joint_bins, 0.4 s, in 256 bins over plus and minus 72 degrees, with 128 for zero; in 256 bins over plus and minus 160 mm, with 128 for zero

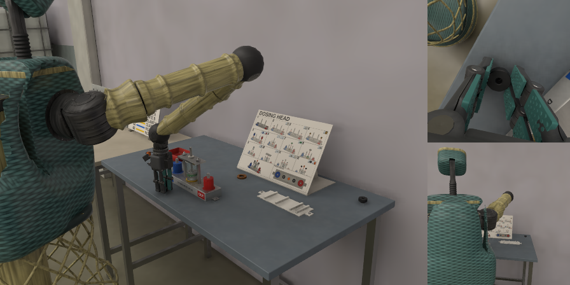R joints 109 39 43 134 -104 -55 12, 484 -139 26, 0 -1 -100, 99 -13 0, 28. Torso joints 728. Base. Camera -678 -1042 668, 83 47 -30, 48 -88 -4

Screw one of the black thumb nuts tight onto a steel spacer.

130 129 129 129 131 126 127 51 128 128 128 128
